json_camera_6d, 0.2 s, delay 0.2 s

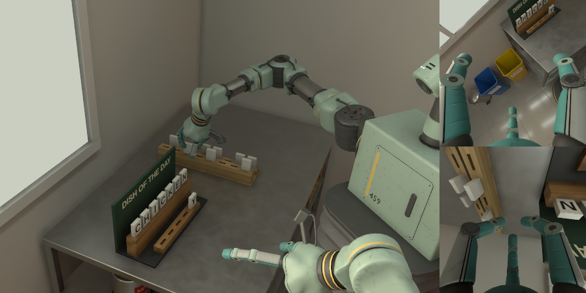R -99 7 1529, -24 61 75, -81 29 -50, 32, tips 0 -24 147, 21 12 147, -21 12 147. L 77 230 813, -62 24 75, 62 -44 66, 142, tips 0 82 147, 71 -41 147, -71 -41 147. Base. Camera 991, 6 -84 -54
{"right": {"position": [-0.099, 0.007, 1.529], "rotation": [0.527, 0.736, -0.424, -0.814, 0.294, -0.502], "gripper": 0.032, "thumb": [0.000, -0.024, 0.147], "index": [0.021, 0.012, 0.147], "middle": [-0.021, 0.012, 0.147]}, "left": {"position": [0.077, 0.230, 0.813], "rotation": [-0.487, -0.865, -0.121, 0.615, -0.438, 0.655], "gripper": 0.142, "thumb": [0.000, 0.082, 0.147], "index": [0.071, -0.041, 0.147], "middle": [-0.071, -0.041, 0.147]}, "base": [0.000, 0.000, 0.000]}

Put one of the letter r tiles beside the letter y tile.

{"right": {"position": [-0.107, -0.023, 1.576], "rotation": [0.738, 0.637, -0.223, -0.577, 0.424, -0.699], "gripper": 0.032, "thumb": [0.000, -0.023, 0.147], "index": [0.021, 0.012, 0.147], "middle": [-0.021, 0.012, 0.147]}, "left": {"position": [0.077, 0.230, 0.812], "rotation": [-0.486, -0.865, -0.122, 0.615, -0.438, 0.656], "gripper": 0.142, "thumb": [0.000, 0.082, 0.147], "index": [0.071, -0.041, 0.147], "middle": [-0.071, -0.041, 0.147]}, "base": [0.000, 0.000, 0.000]}
